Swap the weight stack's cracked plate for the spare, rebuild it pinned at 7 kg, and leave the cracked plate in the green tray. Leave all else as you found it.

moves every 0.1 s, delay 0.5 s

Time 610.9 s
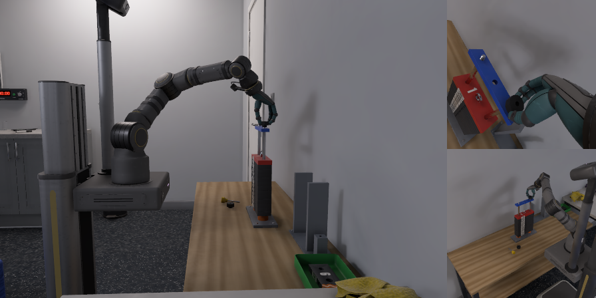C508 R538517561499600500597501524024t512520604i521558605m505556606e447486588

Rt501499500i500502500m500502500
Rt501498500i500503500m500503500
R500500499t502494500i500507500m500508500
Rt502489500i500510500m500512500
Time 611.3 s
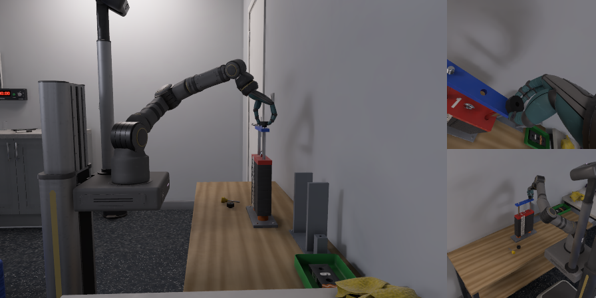C508 R538516561500600501596500473027t511518604i521559605m505558606e446496597

Rt501491500
Rt500496500i499504500m500505499
R501499499
R501492499
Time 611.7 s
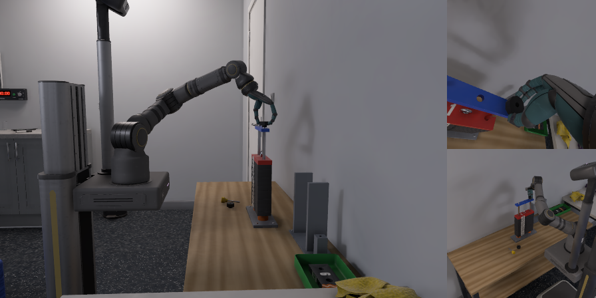C508 R538516561500600501594500465035t512515604i521563605m505562606e447498598

R500482499
R495471498
R490465498
R487467498
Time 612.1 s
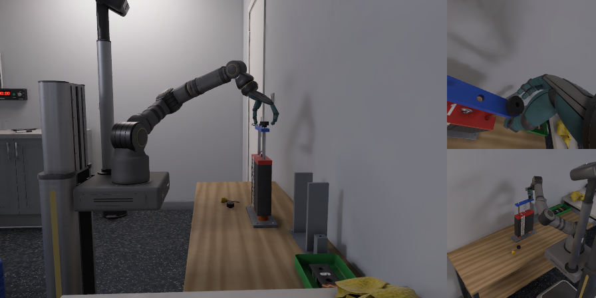C508 R538516561500600501594500465051t513507604i520571605m505571605e446498598

R487474498
R491485498
hold
hold
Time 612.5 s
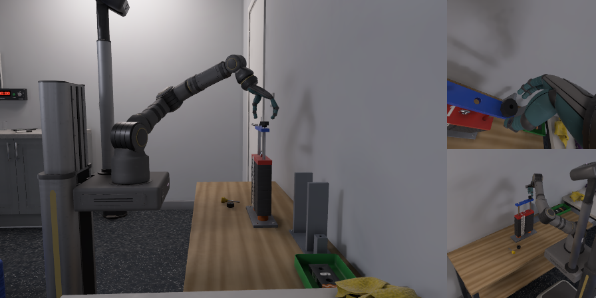C508 R537508561500600500594500465051t513507604i520571605m505571605e447495596

hold
hold
R502500498501499499500
R505500495502497498500
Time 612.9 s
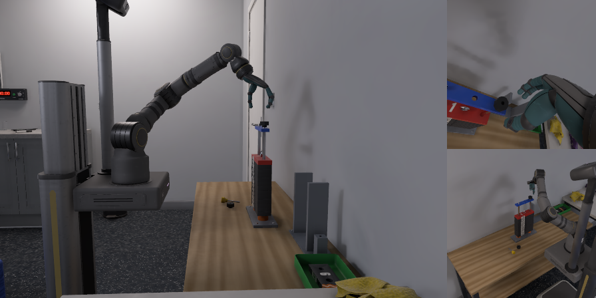C508 R533501561500600501594500465051t513507604i520571605m505571605e445492595

R510501490504495496500
R515502485506492494500e499484486
R520503480508490490500e496476480
R523503478509488487500e493470473
R525504478510488484500e491467468
R526504480510489481500e488466462
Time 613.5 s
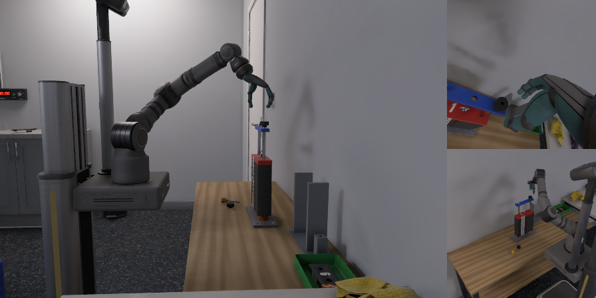C508 R534501560501600502594499467051t513507604i520571605m505571605e446491594

R525503483509491479500e485466456
R522501487509494478500e481468452
R518498491508497478500e478470448
R512495496506499479500e476474446
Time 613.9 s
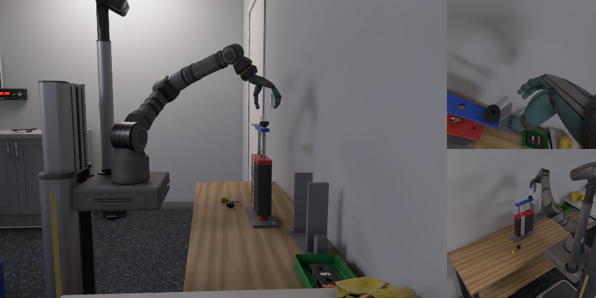C508 R542503554512598512597491479051t513507604i520571605m505571605e444482585

R506492500504502481500e474479445
R500488503503503484500e473485446
R494485505501504487500
R490482505500504490500
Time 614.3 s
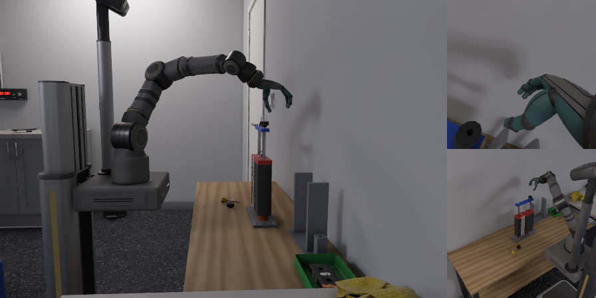C508 R551503549534591525594469486051t513507604i520571605m505571605e438470569

R487483505499504493500e476499460
R486484504499504495500
R487486503498503496500
R490489503
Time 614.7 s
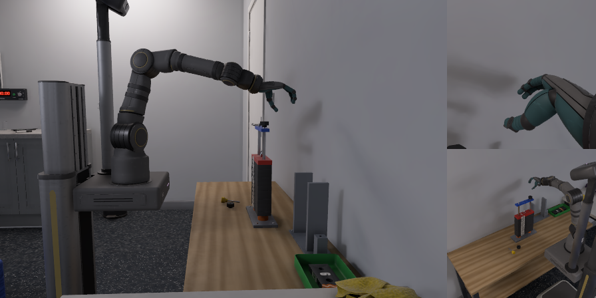C508 R553500550553579529585449483051t513507604i520571605m505571605e429464550

R494494501499501499500
hold
hold
hold
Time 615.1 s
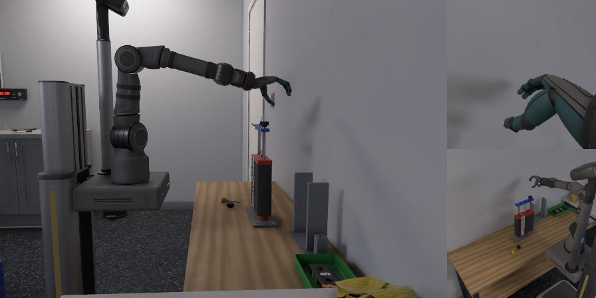C508 R549494551562575525579442479051t513507604i520571605m505571605e421464537

hold
R502498498500501500500
R503492495498504499500
R505484490496509498500
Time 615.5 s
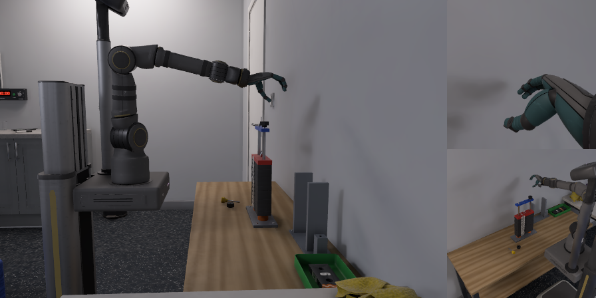C508 R547492552563574524577440479051t513507604i520571605m505571605e419465535

R505477486493515499500e501498512
R504476483492520502500e503497520
R501483486491522508500e506497525
R496496492492522515500e511498525
R491512502495518524500e515500523
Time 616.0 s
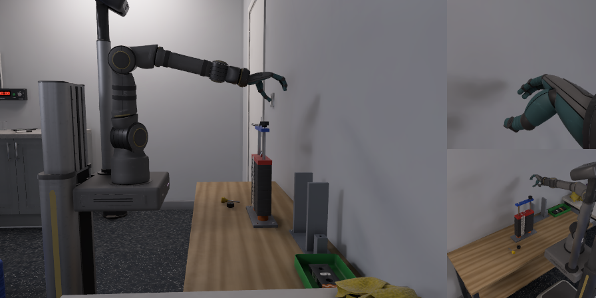C508 R547490551564574521576439478051t513507604i520571605m505571605e420465536

R485526514498512531500
R480536526502504536500
R477538533505497537500
R477533535508492534500e519503508
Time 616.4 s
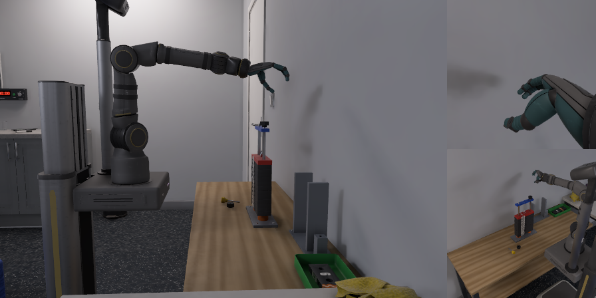C508 R548483545561579496573441465051t513507604i520571605m505571605e421464543

R479525531508491527500e515503503
R485516522507493519500
R491508513
R497502505502498504500
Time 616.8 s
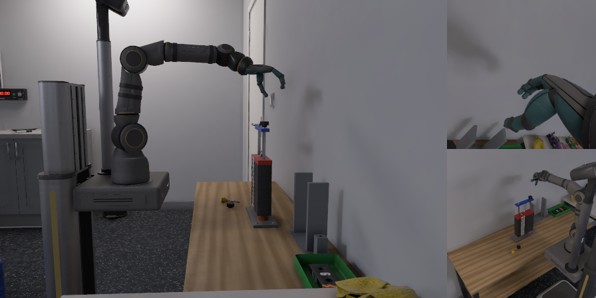C508 R542492550531595490584468457051t513507604i520571605m505571605e428464550

hold
hold
hold
R504507499
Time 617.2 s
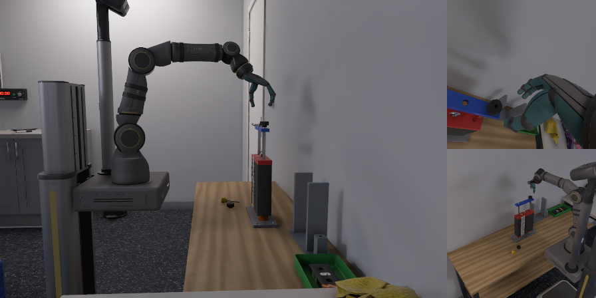C508 R534501560502600500593498464051t513507604i520571605m505571605e432465551

R508514499
R512521499
R513525500
R511526500
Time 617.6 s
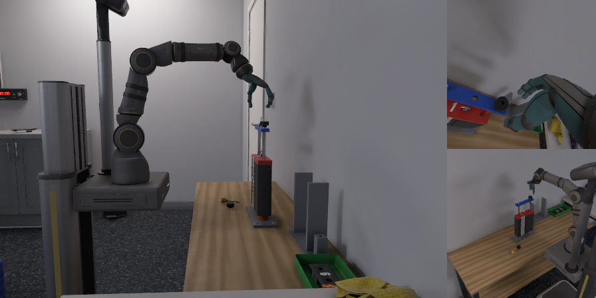C508 R533501561500600501594500465051t513507604i520571605m505571605e432465551

R507523500
R503520499
R501517499
R500511499
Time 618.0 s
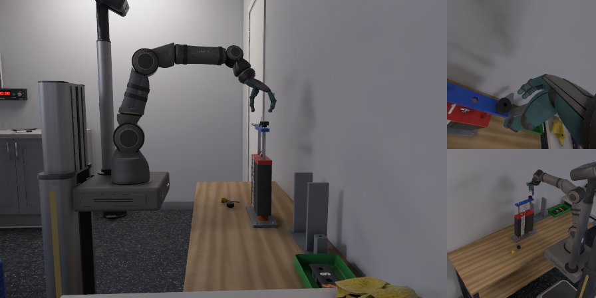C508 R537507561500600501594500465051t513507604i520571605m505571605e435466551

hold
hold
hold
R507501498
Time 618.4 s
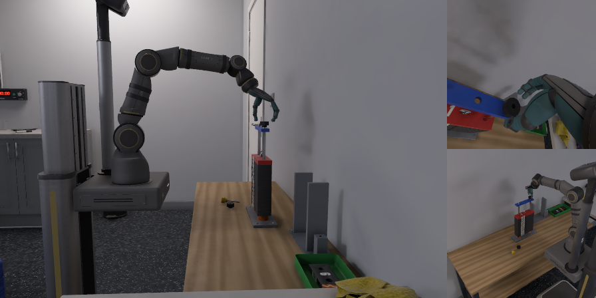C508 R538515561500600500594500465051t513507604i520571605m505571605e436466551

R514501497499499500500
R519501502
R520501507
R524501508t501504500
R529501502t502508500
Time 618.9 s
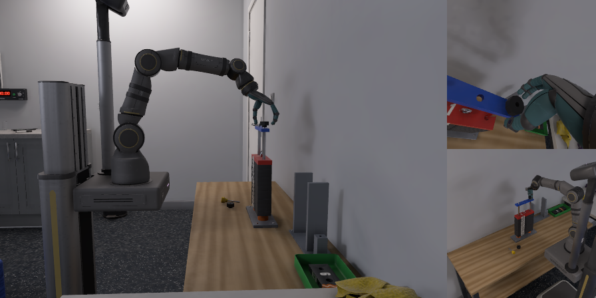C508 R538516561500600501594500465051t513507604i520571605m505571605e437466551

R528500487t501510500
R519500473t499511500
R499499469t498508500
R481499477t499501500
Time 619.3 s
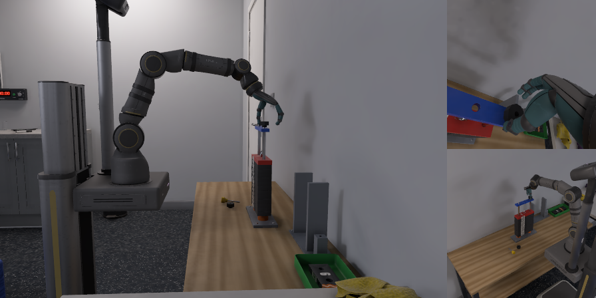C508 R545517563500600500594500466058t512500604i520571605m505571605e443469553

R472499492t499497500
R473500505
R481501516t500495500
R490500522t502493501
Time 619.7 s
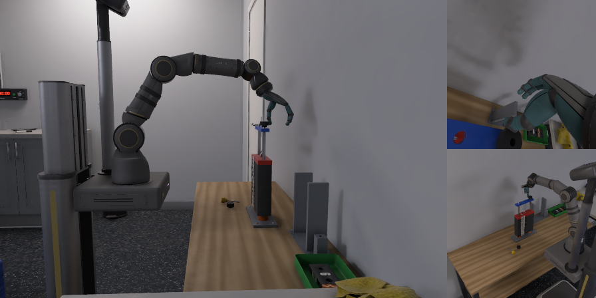C508 R552517558500600500594500466048t514510604i520571605m505571605e448471552

R501500523t504493501
R512500521t508495501
R523501514t510500501
R529501505t510505501
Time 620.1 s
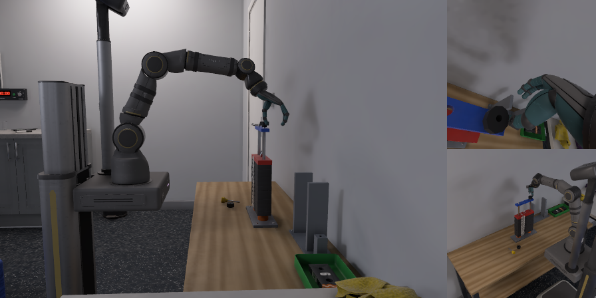C508 R544517555500600500594500466045t510513604i520571605m505571605e440467551

R528501488t506509500
R519500474t502511500
R499500471t498507500
R481499478t496503500
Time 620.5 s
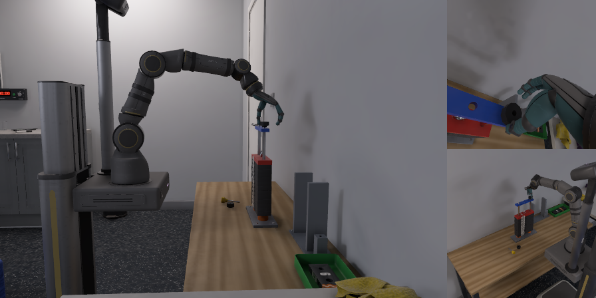C508 R544517562500600499594500466059t509499604i520571605m505571605e443469553

R473499492t496500500
R473500505t496497500
R480500516t498493500
R489500522t500492500
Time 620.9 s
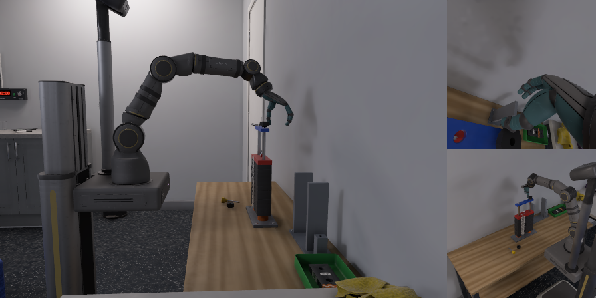C508 R552517558500600500594500466050t518508604i520571605m505571605e448471552

R501500524t503492500
R512500521t506495500
R523501515t508499501
R529500505t509504501
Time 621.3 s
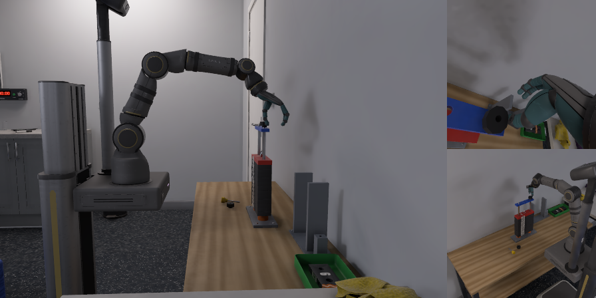C508 R543517555500600500594500466046t509513604i520571605m505571605e440467551

R529501488t507508501
R520500474t502510500
R500500471t499510500
R482500476t496507500
